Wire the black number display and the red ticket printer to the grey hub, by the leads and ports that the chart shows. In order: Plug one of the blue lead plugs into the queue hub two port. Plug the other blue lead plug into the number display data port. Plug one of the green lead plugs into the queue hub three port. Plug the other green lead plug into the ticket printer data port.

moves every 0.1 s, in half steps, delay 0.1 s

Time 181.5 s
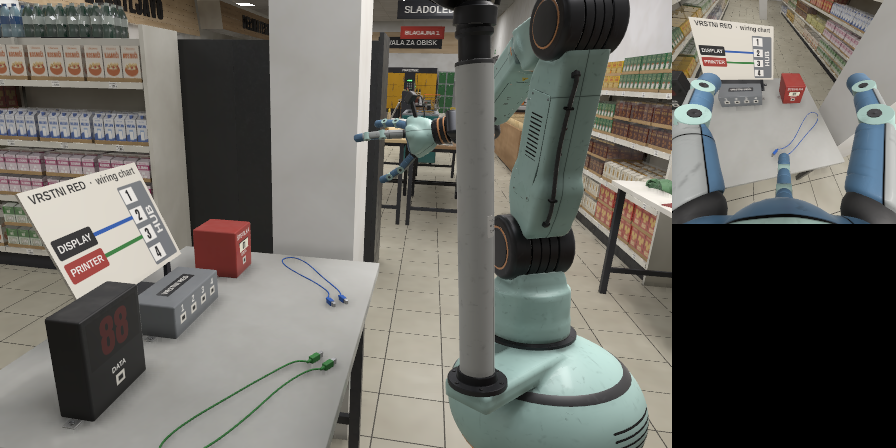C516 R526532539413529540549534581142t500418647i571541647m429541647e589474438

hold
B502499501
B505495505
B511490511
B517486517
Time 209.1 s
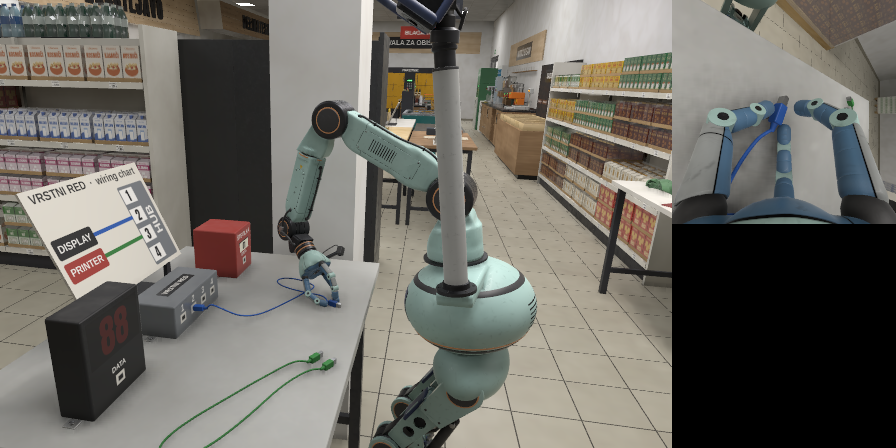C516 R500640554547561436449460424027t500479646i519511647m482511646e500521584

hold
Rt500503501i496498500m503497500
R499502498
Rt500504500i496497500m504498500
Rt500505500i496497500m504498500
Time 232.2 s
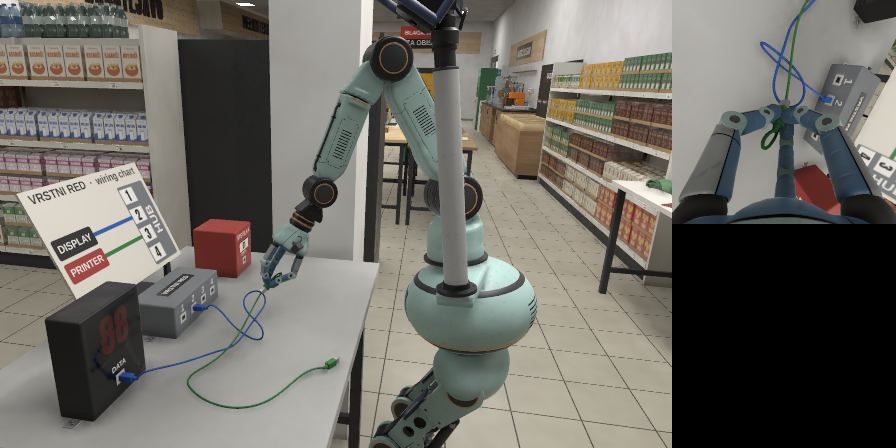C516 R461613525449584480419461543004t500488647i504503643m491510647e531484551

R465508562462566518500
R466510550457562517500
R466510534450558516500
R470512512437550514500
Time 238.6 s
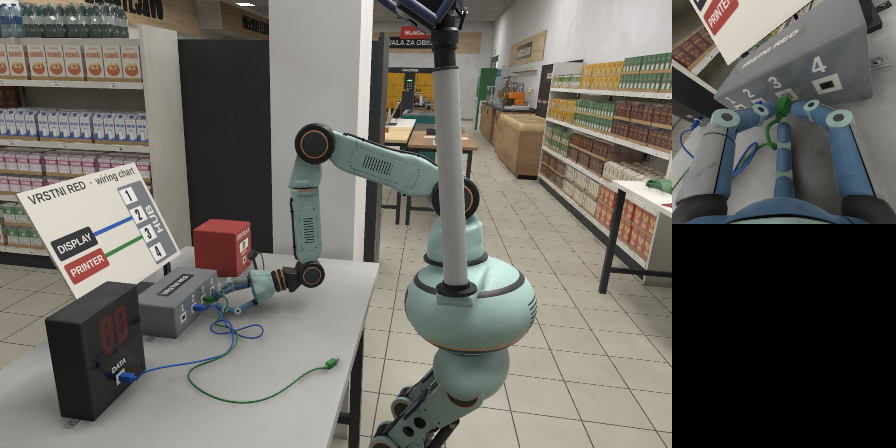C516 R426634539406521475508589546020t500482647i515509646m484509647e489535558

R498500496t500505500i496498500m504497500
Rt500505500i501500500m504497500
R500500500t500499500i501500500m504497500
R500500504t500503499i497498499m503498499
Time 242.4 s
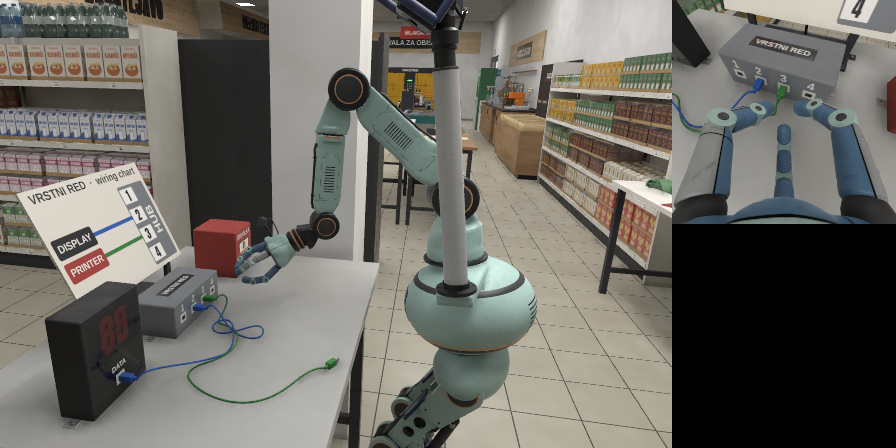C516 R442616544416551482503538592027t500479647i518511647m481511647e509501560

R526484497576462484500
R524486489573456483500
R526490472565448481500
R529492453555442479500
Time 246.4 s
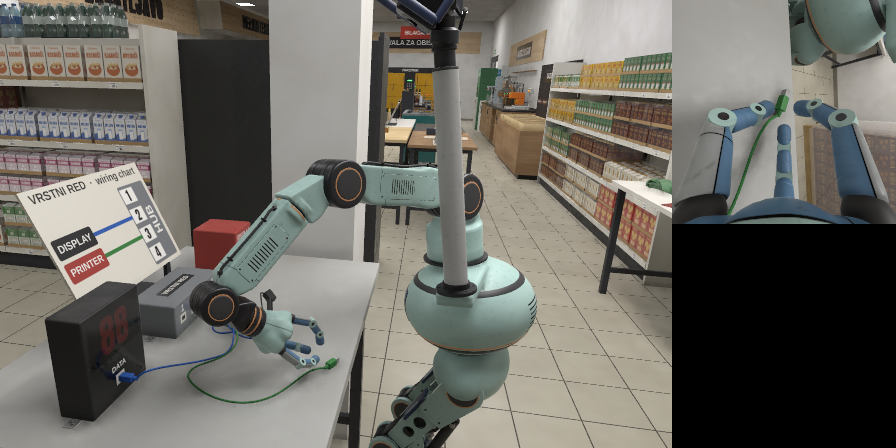C516 R492632476570561538568460439027t500479647i518511647m481511647e503548500

R533510503500496500500
R533514503500494500500
R525520505500494500500
R519524506500496500500
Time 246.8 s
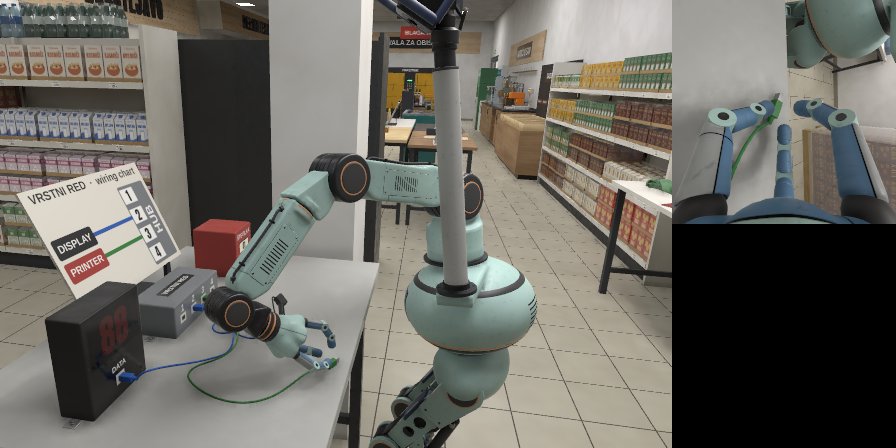C516 R498635477568560541570460441027t500479647i518511647m481511647e505545499

R512524505500496500500
R506520506
R502512504
hold
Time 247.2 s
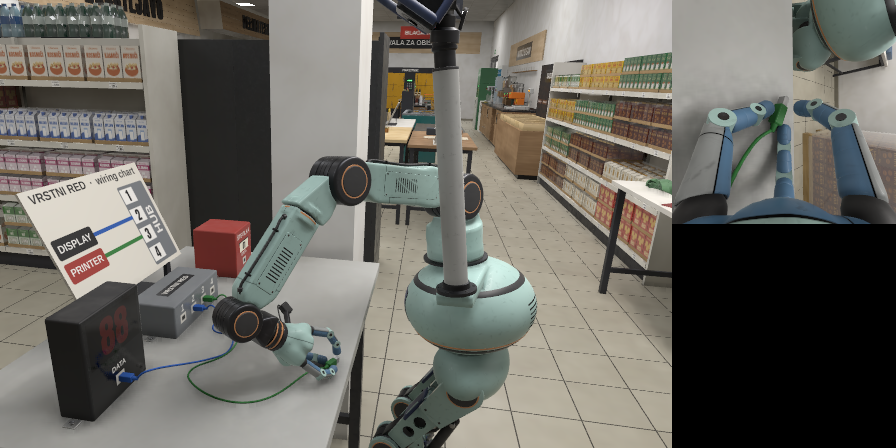C516 R501640478567560543572460443026t500480646i518511647m481511647e505546498

Rm500499500
Rt500498501
Rt500503501i495497500m504497500
hold
Rt500504501i495497500m504497500
Rt500505500i495497499m505497500
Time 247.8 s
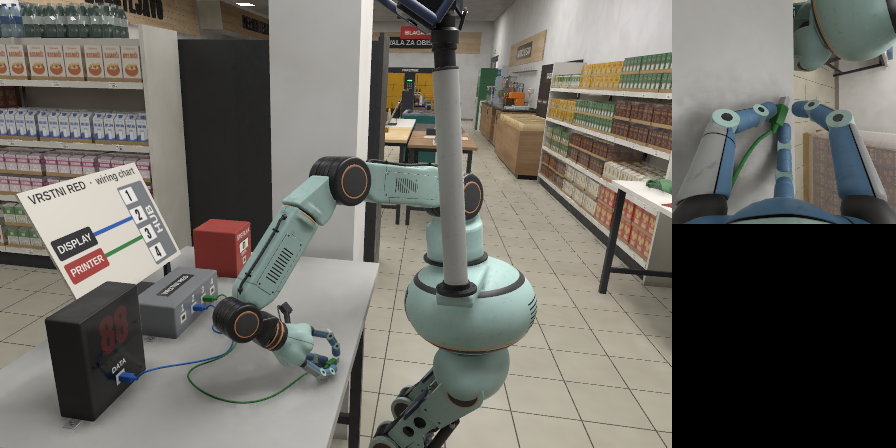C516 R501640478567560543572460443020t500483646i515509647m484510647e505546498

Rt500505500i495497500
Rt500502499i497498499m503498499
Rt500505497i494496496m507495495
Rt500509495i490494493m512492492
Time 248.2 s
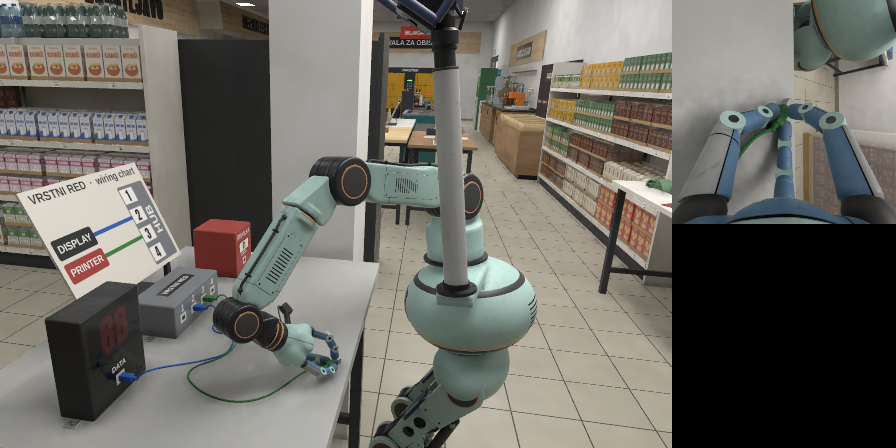C516 R501640478567560543572460443012t500486647i510506647m487509648e505546498

Rt500511494i490494493m512491492
Rt500511494
Rt500509496i496497498m509491495
Rt500508496i497498499m508492495
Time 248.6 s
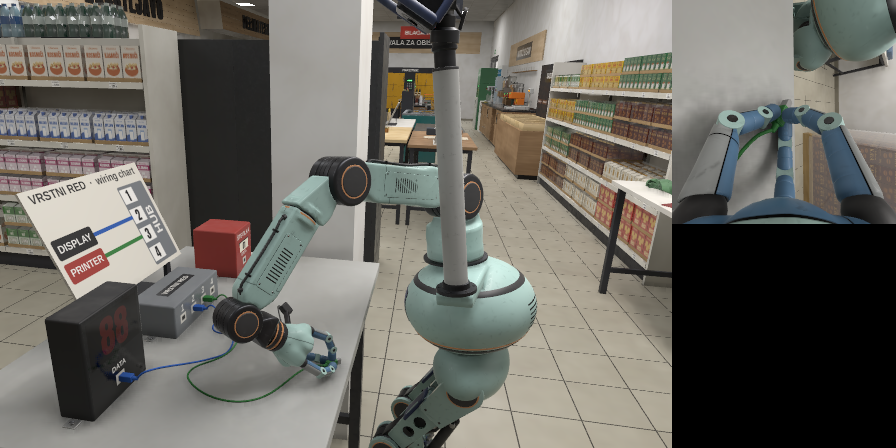C516 R501640478567560543572460443006t500487646i505503643m489508646e505546498

R499502498
Rm508491495
R500502500
Rt500509496i496497498m510490494
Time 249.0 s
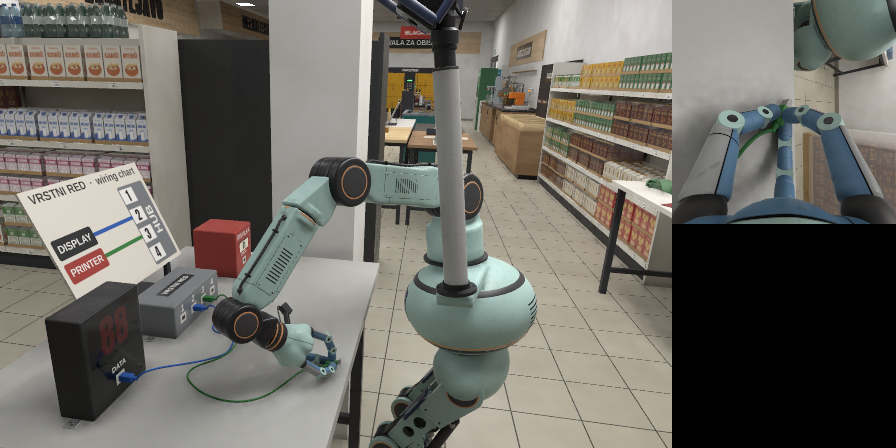C516 R500640478567560543572460443006t500487646i505503643m488508646e505546498

Rt500510495i495497497m511489492
R500500500t500512494i493496496m512488491
R500490500501498502500
R500476500501498506500t500510495i496497497m510489493
R501460502502502512500t500508496i499499499m507490495
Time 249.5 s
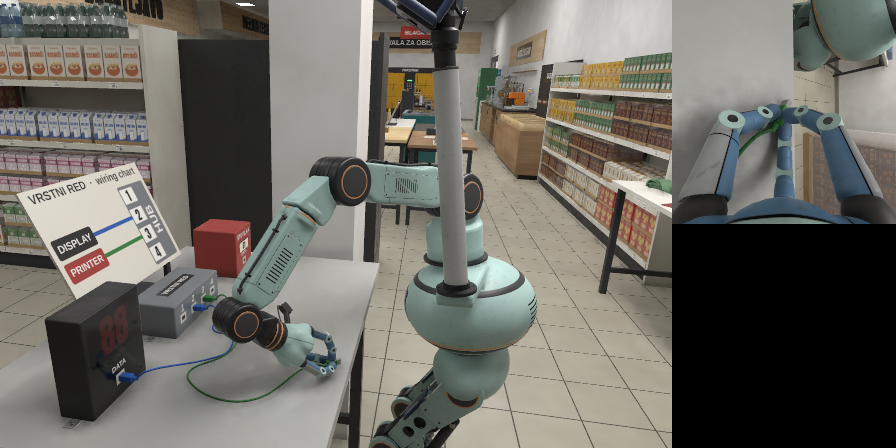C516 R500640478567560543572460443006t500487646i505503643m489508646e505546498

R500448504505506518500
R498442513508514527500i499499500
R496440522511522537500t500509496
R491446541515530540500i498499499m508490494
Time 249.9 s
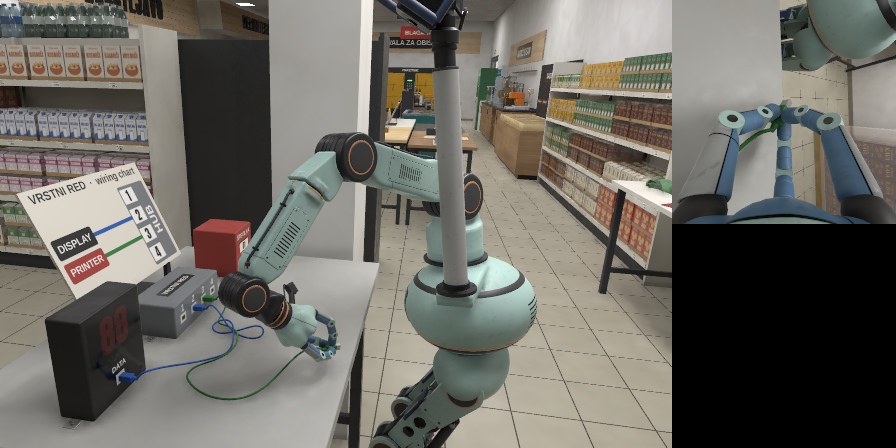C516 R500631479561566543574470440006t500486646i505503643m488507646e509531501

R486456558517538543500t500511495i496498498m510489493
R483468569517546548500t500512494i495497497m511488492
R483476573515554553500m512487492
R484480575513560554500m512487491
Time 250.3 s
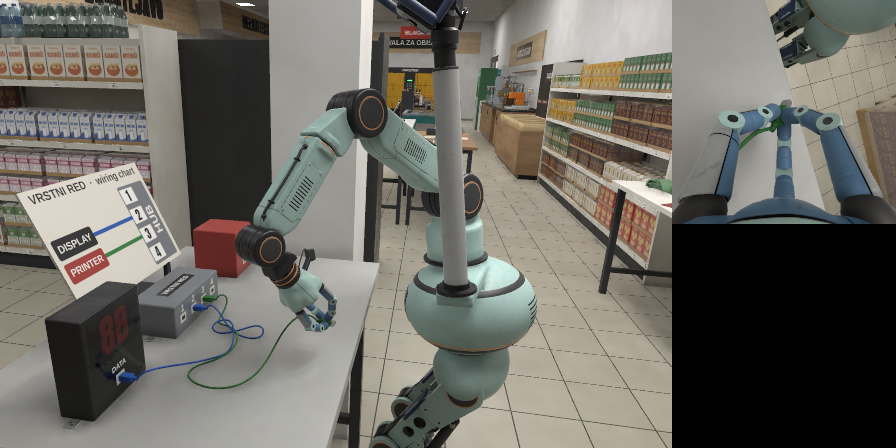C516 R497620491546581536557504418006t500487646i504503643m488507646e514511513

R484482575510562552500t500513493
R482486576506566549500
R480488577503568548500
R468488592506570553500
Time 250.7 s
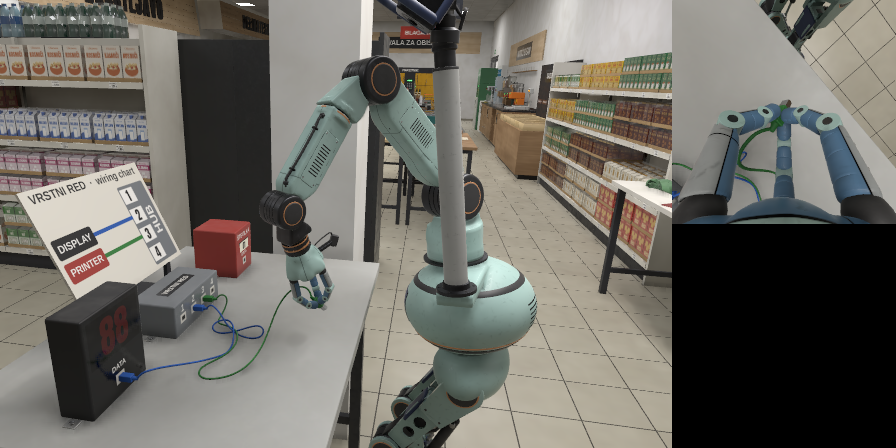C516 R493617507526593524508523403005t500487646i504502643m488507646e522495528

R457488605508572557500
R456486603503574555500
R462488593494574551500
R475490584485572544500t499512494i497498498m512486491
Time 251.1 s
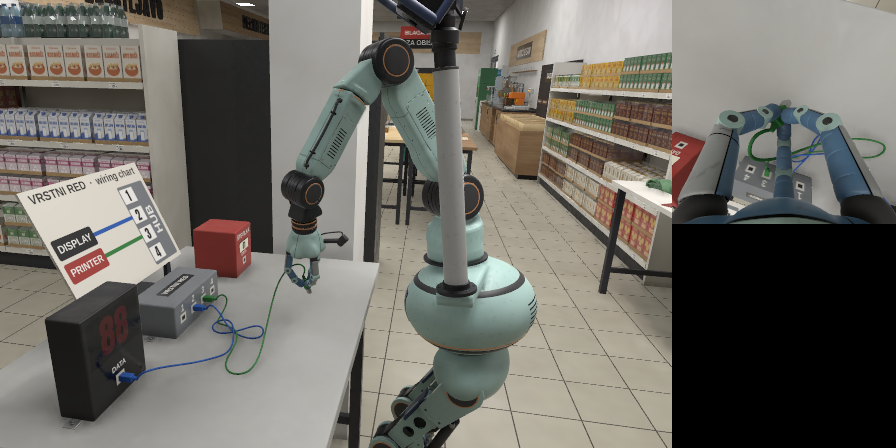C516 R484614528499598520448516416005t500487646i504502643m488507646e531485543

R487494573481568536500
R496498555479556525500
R498500535484540516500
R499500519491524509500
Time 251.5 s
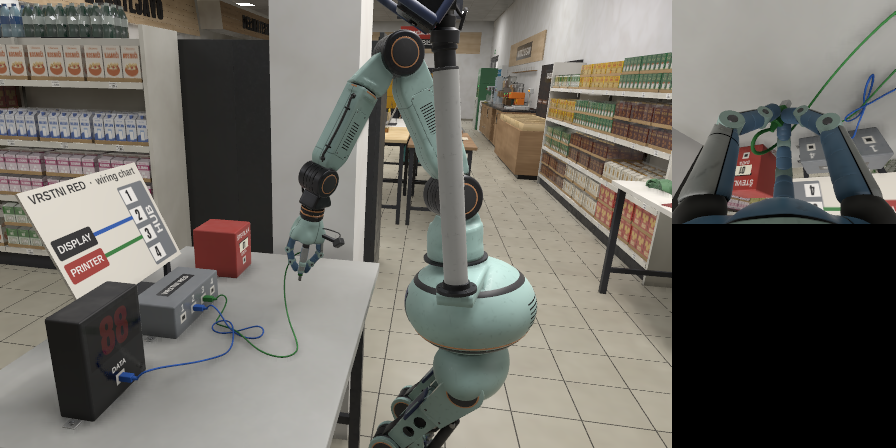C516 R480613543480597511414488451005t500487646i504502643m488507646e538481553

hold
hold
Rt499513493i498498499m511486491
hold
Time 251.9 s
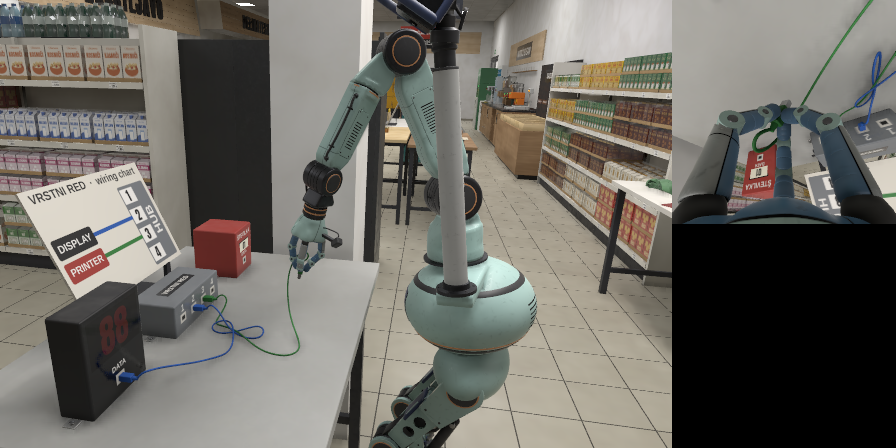C516 R480613546477597509409483461005t500487646i504502643m488507646e539480554

R496500500498502501500
R488498502493508504500
R479500502488516507500
R471506502482522510500
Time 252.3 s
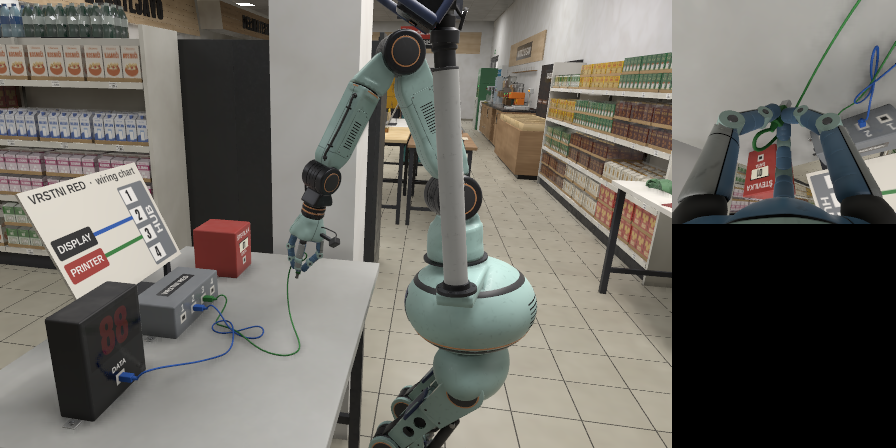C516 R478613546476597507408480466005t500487646i504502643m488507646e539480554

R465510503479528511500
R458510507476532515500t499513493i499499499
R460506510476532515500
R468504513480526513500
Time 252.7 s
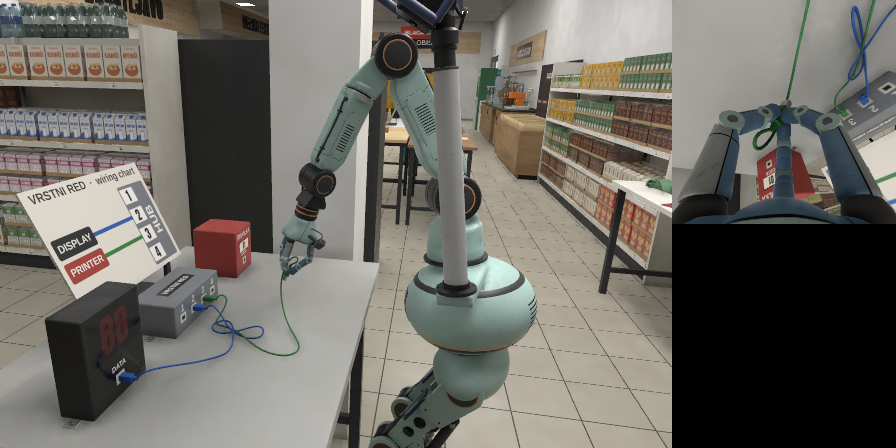C516 R470615547468595498406468490006t500487646i505502643m488507646e535482556

R475500513486520512500
R480500513490518510500
R480500513489518508500
R472498520483524511500
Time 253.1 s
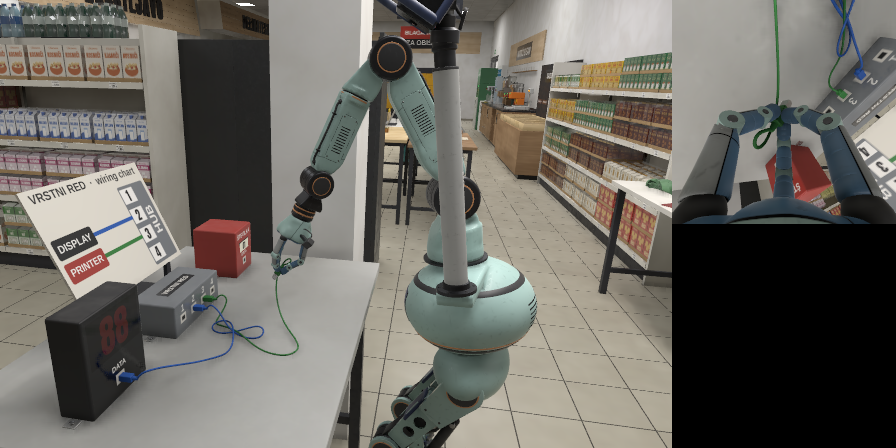C516 R464615549459591494409460508006t500487646i505502643m488507646e533483558

R462496534476534520500t499513493i500499500
R457492551470540525500
R458488561471544527500
R463488566473546526500
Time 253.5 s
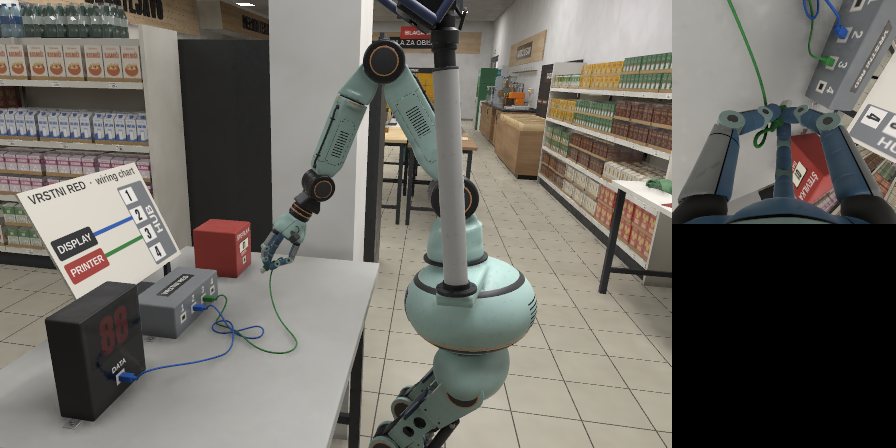C516 R456614557444583490421452539006t500487646i505502643m488507646e530485562

R467490570472546524500
R474492573468544522500
R480492572465544519500
R485494565464542517500
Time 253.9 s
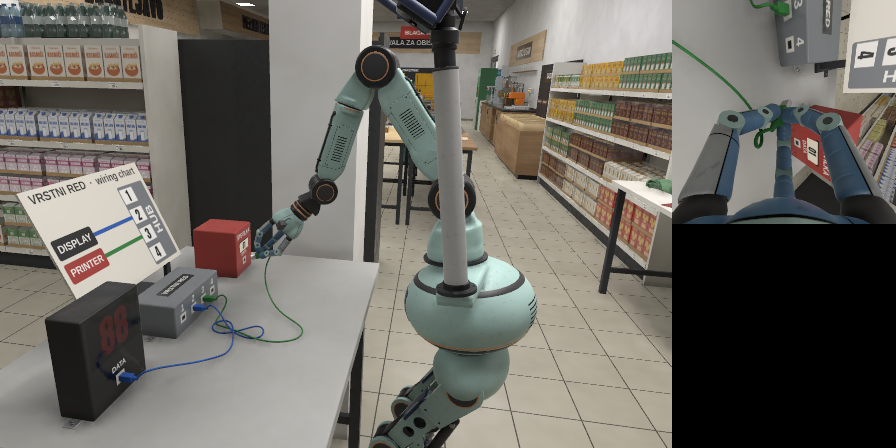C516 R449611573429570493448454572006t500487646i505502643m488507646e527488569

R489498560460540515500
R494500556457538514500
R498502551455534513500
R500504546453532510500
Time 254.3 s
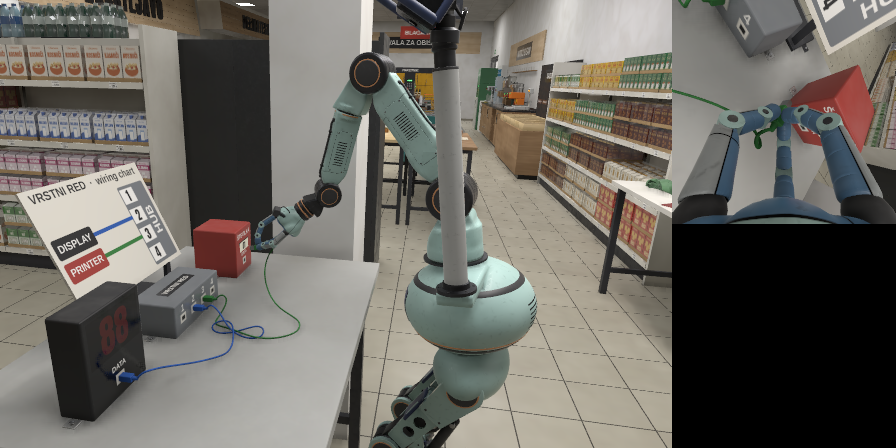C516 R446611585420560495476477594006t500487646i505502643m488507646e524491576

R502506542450530509500
R506508540451528511500
R506510540449526511500
R507512537447522511500
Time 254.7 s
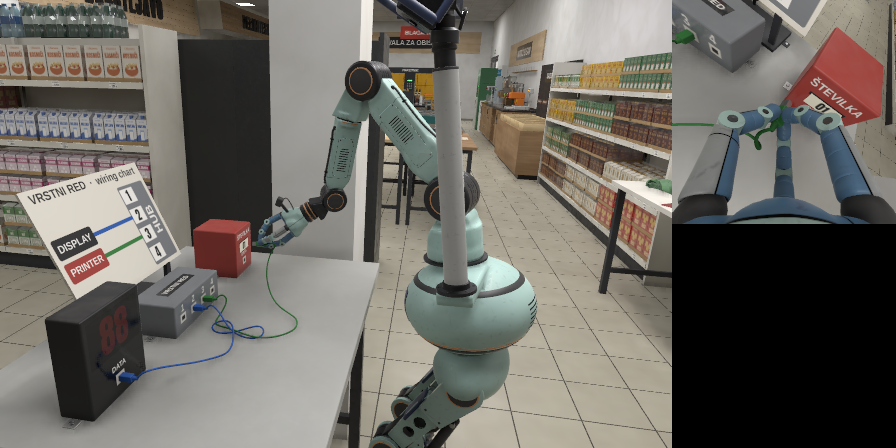C516 R447612594415552492498513599006t500487646i505502643m488507646e522496584

R507514535448518512500
R509518534446516513500
R509522534443512513500
R511528533442510511500
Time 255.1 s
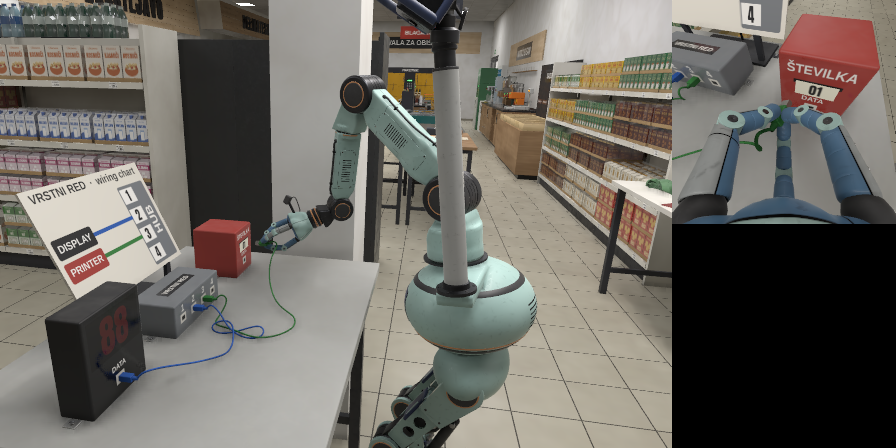C516 R448614601410541486507547588006t500487646i505502643m488507646e519505596

R512534535442508511500
R504544537447506508500t499513493i501499501
R492558536456506503500
R477558528471504502500
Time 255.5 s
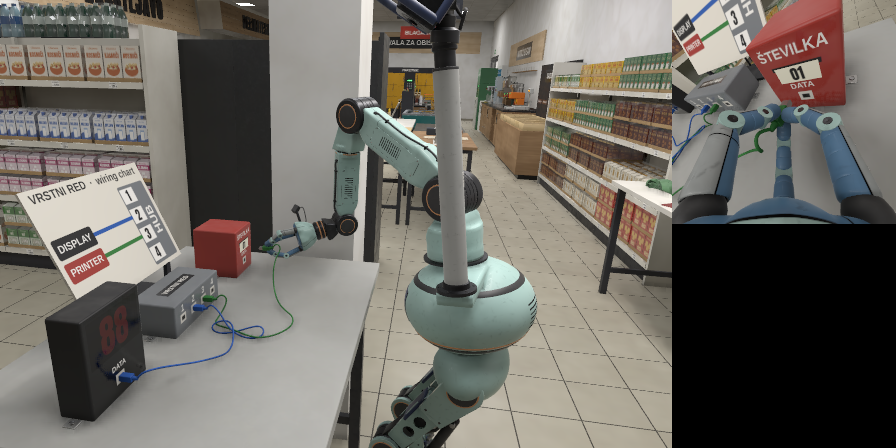C516 R450623609406525476507582557006t500487646i506502644m488507646e517520610

R460546519487502500500
R456530510t499513493i499499499
R463518504
R476510502503500501500
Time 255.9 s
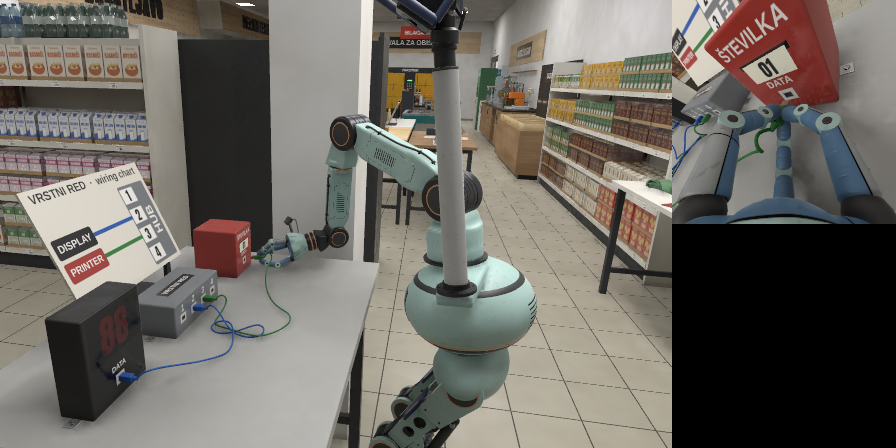C516 R443631613406523474508587549006t500487646i506502644m488507646e512533613

hold
hold
hold
R497502499497496504500
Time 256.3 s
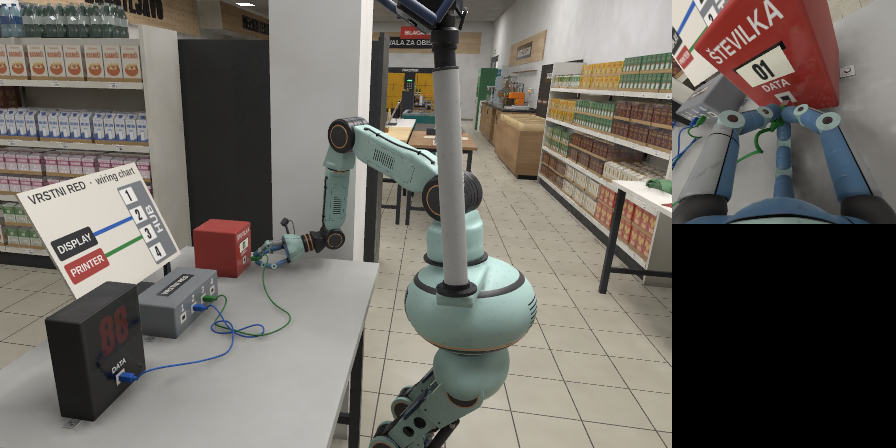C516 R440633613406523474507586550006t500487646i506502644m488507646e511535613

R495504498493488508500
R493506499492484511500
R491506500492486511500
R490504499
